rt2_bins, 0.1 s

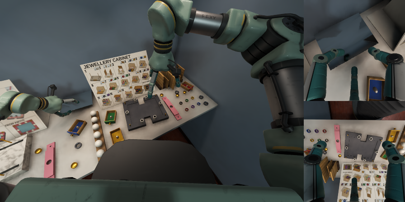R 452 -20 1080, 0 0 -100, 0 100 0, 142, tips 0 -82 147, 71 41 147, -71 41 147. L 466 522 881, 57 -3 -82, 36 -89 28, 64, tips 0 47 147, 31 -18 147, -32 -18 147. Base. Head 2 50. Camera 102 5 1379, 64 2 -77, 3 -100 0

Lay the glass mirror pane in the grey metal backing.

0 128 128 128 128 128 128 0 128 128 128 128 128 128 128 128 128 129 129 128 128 128 128 159 128 125 128 128 128 128 128 128 128 128 128 128 128 128
